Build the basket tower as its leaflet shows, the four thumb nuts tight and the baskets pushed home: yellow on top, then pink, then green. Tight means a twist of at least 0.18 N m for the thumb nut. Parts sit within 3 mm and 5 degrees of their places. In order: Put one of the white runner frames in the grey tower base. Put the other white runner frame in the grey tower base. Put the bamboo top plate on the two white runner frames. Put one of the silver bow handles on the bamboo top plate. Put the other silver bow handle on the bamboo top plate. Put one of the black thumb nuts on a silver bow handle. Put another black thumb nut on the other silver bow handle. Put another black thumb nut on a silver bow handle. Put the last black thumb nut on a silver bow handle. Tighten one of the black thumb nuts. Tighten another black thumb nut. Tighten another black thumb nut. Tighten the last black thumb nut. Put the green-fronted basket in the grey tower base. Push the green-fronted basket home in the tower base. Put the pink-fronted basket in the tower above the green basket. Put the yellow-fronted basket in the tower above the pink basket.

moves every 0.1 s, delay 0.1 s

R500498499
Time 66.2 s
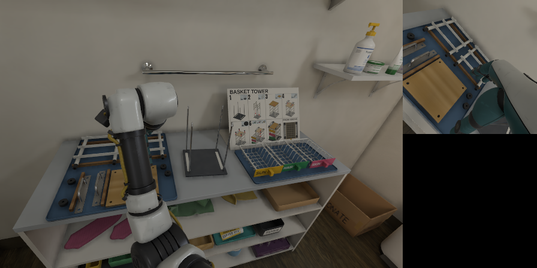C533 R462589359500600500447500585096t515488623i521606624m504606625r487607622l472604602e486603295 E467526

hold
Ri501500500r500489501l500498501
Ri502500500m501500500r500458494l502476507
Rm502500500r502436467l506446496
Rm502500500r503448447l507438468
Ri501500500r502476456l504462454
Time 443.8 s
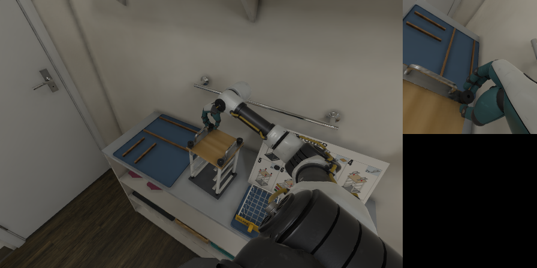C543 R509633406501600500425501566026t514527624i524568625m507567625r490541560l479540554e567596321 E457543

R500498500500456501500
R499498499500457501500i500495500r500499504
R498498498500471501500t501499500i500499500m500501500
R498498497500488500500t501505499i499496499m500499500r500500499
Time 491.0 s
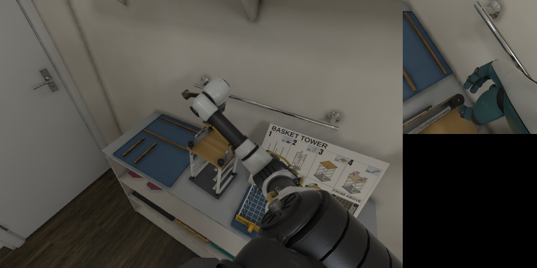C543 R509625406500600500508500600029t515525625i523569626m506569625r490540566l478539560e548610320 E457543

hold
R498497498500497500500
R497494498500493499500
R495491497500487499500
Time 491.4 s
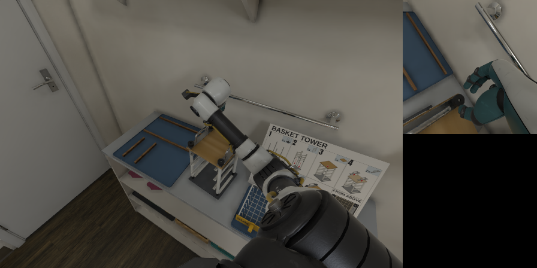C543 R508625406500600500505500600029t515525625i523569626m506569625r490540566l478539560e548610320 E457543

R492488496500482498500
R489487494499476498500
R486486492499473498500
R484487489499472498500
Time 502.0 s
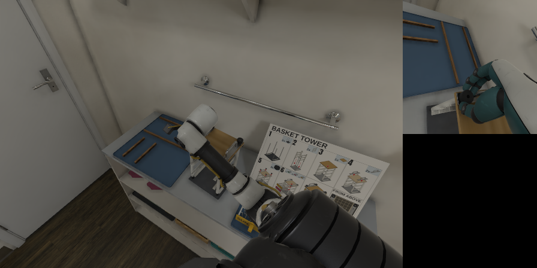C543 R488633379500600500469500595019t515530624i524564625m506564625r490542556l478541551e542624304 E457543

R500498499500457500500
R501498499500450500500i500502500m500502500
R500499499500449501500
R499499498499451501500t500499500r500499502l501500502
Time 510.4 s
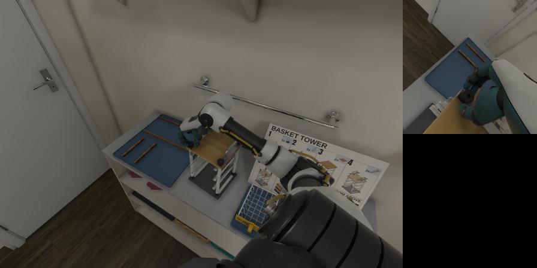C543 R487634379501600500404501529026t514527624i523568625m506568625r491539561l479539555e564604317 E457543

R499498500500449501500
R498497499499457501500t500505500i500495500m500494500
R498498498499476500500t500504498i500499499m500498498
Rt500510497i499497499m500497498r500500498l501500498
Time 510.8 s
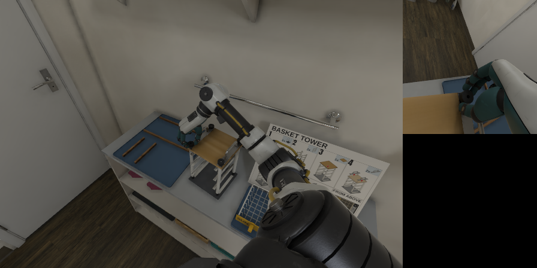C543 R487633379500600500405500467020t515529625i524564626m506563626r490540566l478539559e552604324 E457543

R501498498500500500500t501514495i499496498r500500497
R500497498500511500500t500510497i500497499l501501497
R500498498500529500500t500510498i500495499m500497499r500500497
R500498498501544500500t501510498r500500497l501500498
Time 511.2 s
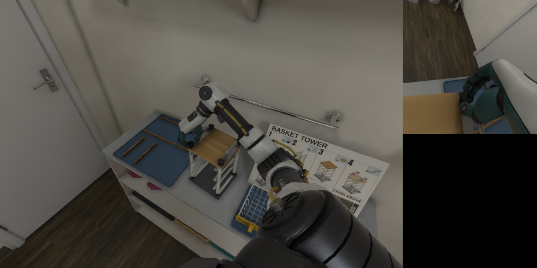C543 R488634379500600500403500474018t515530624i524564625m506564625r490540563l479540557e551604324 E457543

R500497498501549500500l500500498
R499498498500549500500t502511497i499494498m500495498r500500497l500500498
R498498499500549500500t503512497i499493498m500494498l500500498
R498498499501552500500t503513496m500493497r500501497l500501498
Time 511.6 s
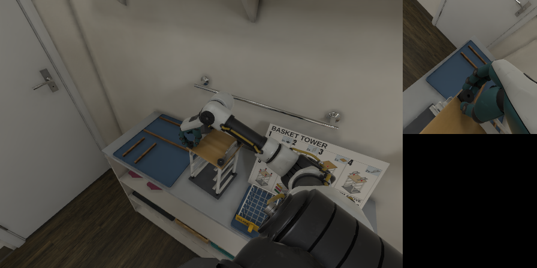C543 R488634379501600499409501540018t514531624i524564625m506564625r490540560l479540554e565603317 E457543

R498498499501553500500m500494498r500501497l500501498
R499498499501553500500l500501498
R498497499500543499500
R498497499500524499500r500501499l500501499
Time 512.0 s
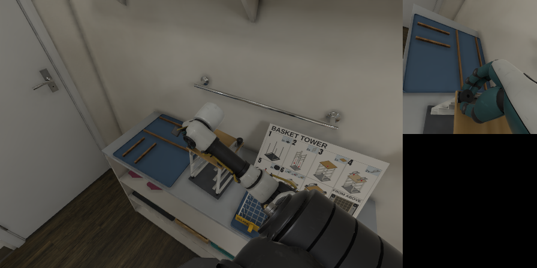C543 R487634379499600500458500591018t514531624i524564625m506563625r490541557l478541552e552620307 E457543

hold
Rt505514496r500502499
hold
Rt503511497i499495498m500496498
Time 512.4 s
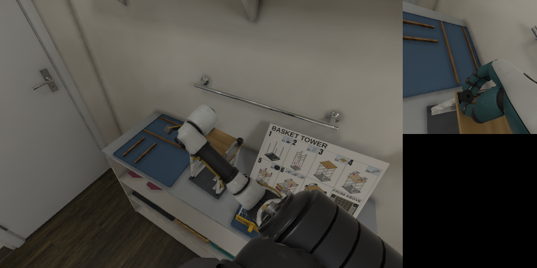C543 R488634379500600500471500596018t515531624i524564625m506563625r490543556l478542551e543625304 E457543

Rt500504499i499498499m500499499r500499500
R499498499500497500500t499499500i500501500m500501500
R499498500500480500500t499497500i500503500m500503500
R500498500500461499500t500496500i500504500m500504500
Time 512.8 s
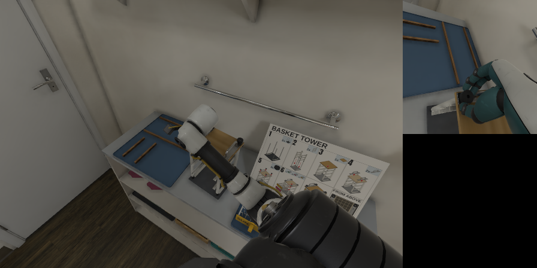C543 R487634379500600500466500594021t514529625i524565625m506564625r490542556l478542551e543624304 E457543

R501498499500452500500i500503500m500504500
R501499498500450501500m500502500
R500499498500450501500r500498503l501498504
R498498499500451500500r500499506l500499503
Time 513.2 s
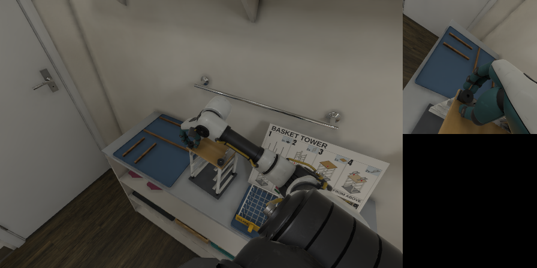C543 R488634379501600500416501554027t514526624i524568625m506568625r490542556l478542551e563609313 E457543

R498498500499452500500t501506500i500496500m500496500r500499509l501498508
R498498500499450501500r500500507
R499498499499450501500i500496500m500496500
R499498498500464501500t500501500i499500500m500499500
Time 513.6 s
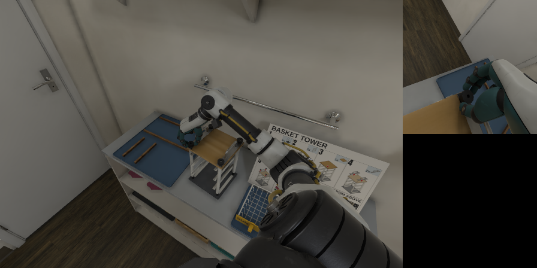C543 R488634379500600500401500487021t516529625i524565625m506565625r490540565l479539559e558603321 E457543

R499498498500484500500t499507498i499498499m500498499r500500499l500500499
Rt499513496i499496499m500496498r500500497l500500497
R500499498500502499500t500515495i499494498m500495497
R500499499500518500500t501512497i499495499m500496499r500500497l501500497
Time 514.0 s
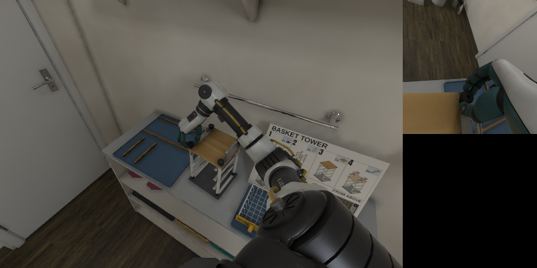C543 R488633379500600500406500465019t515530624i523564625m506564625r490540564l479539558e549604325 E457543

R499499499500537500500t501510497r500500497l501501498
R500498498500547500500i500496499l501501498
R499498498500549500500t501511497i500494499m499495499r500500497l500500498
R499499499501549500500t502513497m499494498l500500498
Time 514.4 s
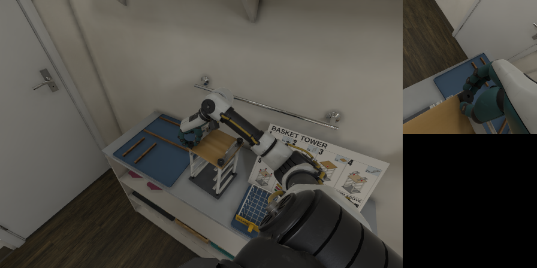C543 R488634379501600500401501515019t515531624i524564625m507564625r490540561l479540555e561603320 E457543

R498499499501550500500t502513496i499493498r500500497l500500498
R498499499500551500500t502514496l500501498
R499499500500552500500r499501498
R499498500500551500500t502512497i499495499m500495498
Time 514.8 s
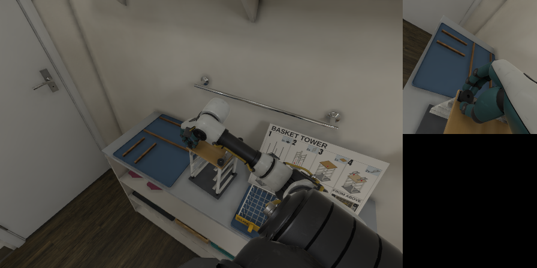C543 R487634379500600500434500576018t515531624i524564625m506563625r491540558l479540552e561611312 E457543

R499498499500536499500t501505499i499498500m500498500r500501500
R499498499500515499500t500499500i500501500m500501500r501499501l500499501
R499499500500486499500t500497500i500503500m500503500
R500499500500463499500t500497500i500504500m500504500
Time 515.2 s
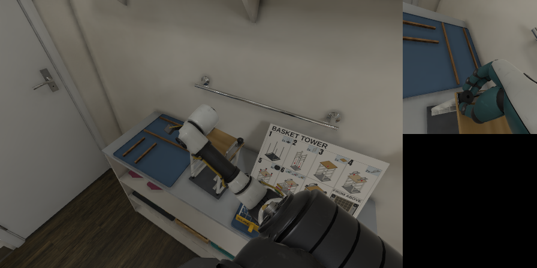C543 R488633379499600500468500595021t515529625i524564625m506564625r491540558l479540552e545624305 E457543

R501499499500451499500i500503500
R500499498500449500500m500502500
R499498498499450501500t500499500r500500502l500500503
R498497499499451501500r499501505
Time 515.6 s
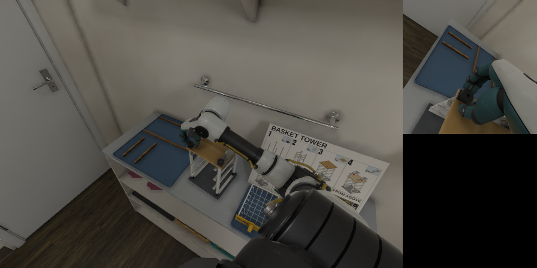C543 R487634379501600500416501555026t515526625i524568625m506568625r491540558l478540553e562609313 E457543

R498497500500452501500t500506500i500496500m501495500r499500507l500499506
R498498500500450501500i500495500r499500506
R498498499500449501500i500495500m500495500
R498498498499462501500t500502499i500499499m500499499
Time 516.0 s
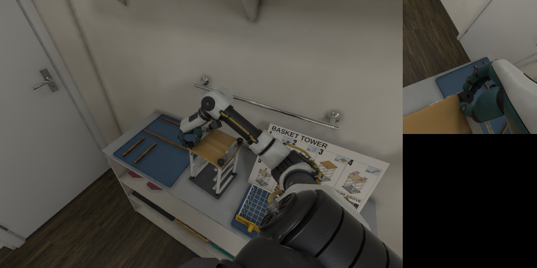C543 R488634379500600500401500489020t515530625i524565626m507565626r490540566l478539559e559603321 E457543

R499498498499482500500t500508497i499498499m500497498r500501499l501500499
Rt500514496i499496499m500495498r500500497l501501497
R500498498500501499500t500516495i499495499m500495498
R499498499501516500500t499514496r500500497
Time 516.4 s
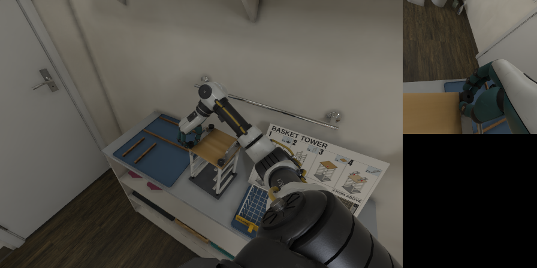C543 R488634379500600500406500465018t516531624i524564625m506564625r490540564l479539557e549604325 E457543

R499499499501535500500t499509498i500496499m500496499r500500497l501500498
R500498499500548500500t499511497l501500498
R500498499500549500500t499513496m499495498r500500497l500500498
R499499499500548500500i499495498m499493497l500500498
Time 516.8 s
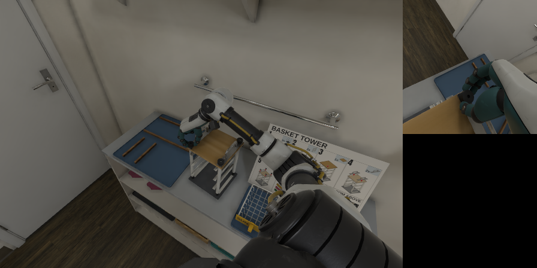C543 R488634379501600500401501514018t515531624i524563625m507565626r490540561l479540555e561603321 E457543

R498499499501549500500t501513496r500501497l500500498
R498499500501551500500t501514496i498494498m500492497l500501498
R499498500500552500500r500501498l500501498
R499498500500552500500
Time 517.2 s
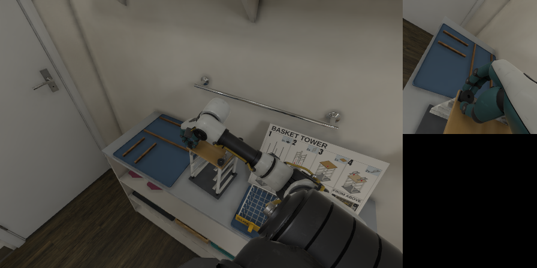C543 R487634379500600500433500574018t515531624i524563625m506564625r490541558l479540552e562611312 E457543

R499498500500538499500r500501498l500501499
R500498500500519499500
Rt502514496m499493498r500501499
Ri500495499r499502499
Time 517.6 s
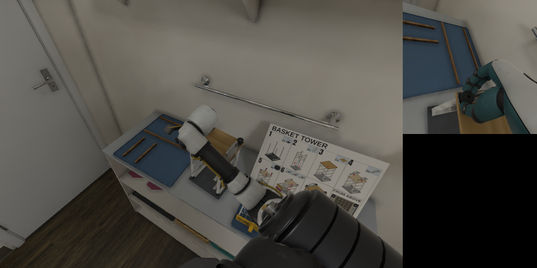C543 R488634379499600500471500596018t514531624i523563625m507564625r490542556l478541551e544624304 E457543

Rt501515496
R500498499500500500500
Ri499494498
hold
